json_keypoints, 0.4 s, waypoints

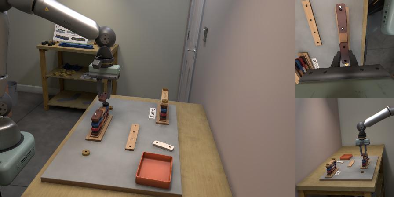R 133 -389 138, 0 0 -100, 2 100 0, 25. Base. Camera -752 -579 501, 93 2 -38, 5 -99 8
{"arm": {"points": [132.8, -389.0, 258.0, 132.1, -411.4, 138.0, 133.1, -366.4, 138.0]}, "base": [0.0, 0.0, 0.000]}

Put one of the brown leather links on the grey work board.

{"arm": {"points": [139.8, -408.6, 263.4, 139.1, -430.0, 143.3, 140.1, -387.0, 143.4]}, "base": [0.1, 0.1, 0.000]}
